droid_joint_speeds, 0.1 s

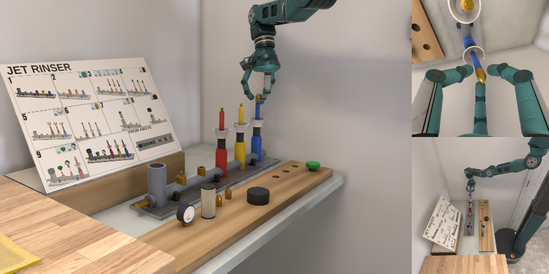R joints 8 58 28 4 -111 8, 636 -78 201, 26 -7 -96, 93 -27 27, 27, tips 0 -22 153, 19 11 152, -19 11 152. Torso joints 830. Base. Camera -339 673 382, 84 -48 -25, -50 -87 0

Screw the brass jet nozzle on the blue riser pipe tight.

[-0.01, -0.12, 0.27, -0.84, 0.09, -2.13, 0.81, 0.000, 0.000, 0.000, 0.000, 0.000, 0.000, 0.000, 0.000, 0.000, 0.000, 0.000, 0.000, 0.00]
